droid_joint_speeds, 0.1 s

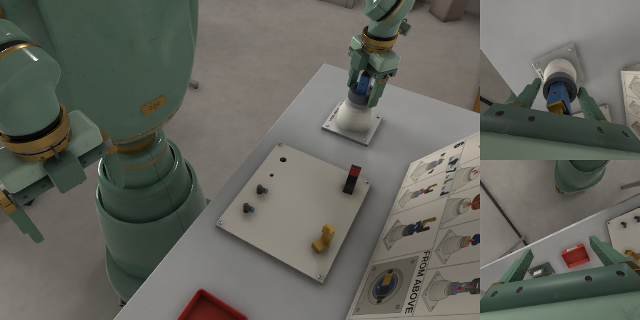R joints 111 64 -101 135 128 -105 103, 348 -250 226, 0 0 -100, 0 100 0, 110. L joints 73 74 -82 108 106 -93 -50, 414 399 93, 0 1 -100, 92 -39 0, 72. Torso joints 336. Base. Camera 703 -303 635, -47 48 -74, 71 70 0

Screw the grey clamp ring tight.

[0.00, 0.00, 0.00, 0.00, 0.00, 0.00, 0.00, 0.00, 0.02, 0.01, -0.02, 0.00, 0.01, 0.02, 1.89, 0.34, 0.000, 0.000, 0.000, 0.00]
